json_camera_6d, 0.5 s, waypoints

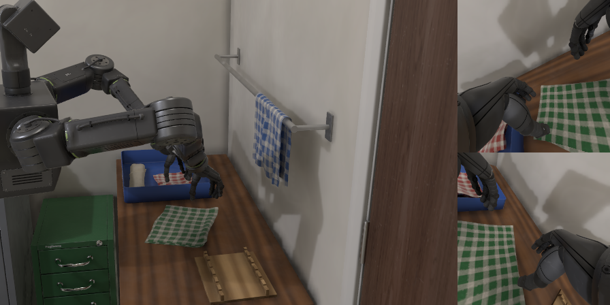R -76 124 1617, -17 91 37, 76 -12 64, 57, tips 13 5 104, 18 75 105, 3 74 105, -11 74 102, -23 76 91. L -160 80 1734, -3 98 18, -89 6 -46, 57, tips 13 -5 104, 18 -75 105, 3 -75 106, -11 -75 102, -23 -74 92. Base. Camera 781, 2 -94 -33
{"right": {"position": [-0.076, 0.124, 1.617], "rotation": [-0.628, -0.390, 0.673, 0.759, -0.118, 0.640], "gripper": 0.057, "thumb": [0.013, 0.005, 0.104], "index": [0.018, 0.075, 0.105], "middle": [0.003, 0.074, 0.105], "ring": [-0.011, 0.074, 0.102], "little": [-0.023, 0.076, 0.091]}, "left": {"position": [-0.160, 0.080, 1.734], "rotation": [0.465, 0.171, -0.869, -0.885, 0.061, -0.461], "gripper": 0.057, "thumb": [0.013, -0.005, 0.104], "index": [0.018, -0.075, 0.105], "middle": [0.003, -0.075, 0.106], "ring": [-0.011, -0.075, 0.102], "little": [-0.023, -0.074, 0.092]}, "base": [0.000, 0.000, 0.000]}

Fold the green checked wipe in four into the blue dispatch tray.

{"right": {"position": [-0.078, 0.116, 1.619], "rotation": [-0.675, -0.378, 0.634, 0.717, -0.134, 0.684], "gripper": 0.058, "thumb": [0.013, 0.004, 0.104], "index": [0.018, 0.075, 0.105], "middle": [0.003, 0.074, 0.105], "ring": [-0.011, 0.075, 0.102], "little": [-0.024, 0.076, 0.091]}, "left": {"position": [-0.170, 0.075, 1.731], "rotation": [0.508, 0.163, -0.845, -0.861, 0.064, -0.505], "gripper": 0.058, "thumb": [0.013, -0.004, 0.104], "index": [0.018, -0.075, 0.105], "middle": [0.003, -0.075, 0.106], "ring": [-0.011, -0.075, 0.102], "little": [-0.023, -0.076, 0.091]}, "base": [0.000, 0.000, 0.000]}
